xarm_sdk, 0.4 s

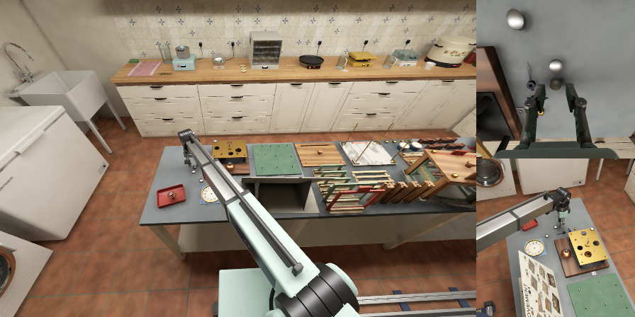R 781 417 44, 0 0 -100, -1 100 0, 37. Base. Head -2 48. Camera 34 167 900, 67 -3 -74, -4 -100 0
arm.set_servo_cartesian([781.4, 417.4, 43.7, 179.8, -0.2, -179.7])
arm.set_gripper_position(330)
base.move(0.0, 0.0, 0.0)
head.move(-2.5, 47.6)

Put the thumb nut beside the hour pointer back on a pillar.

arm.set_servo_cartesian([782.2, 417.5, 20.7, 179.8, -0.2, -179.7])
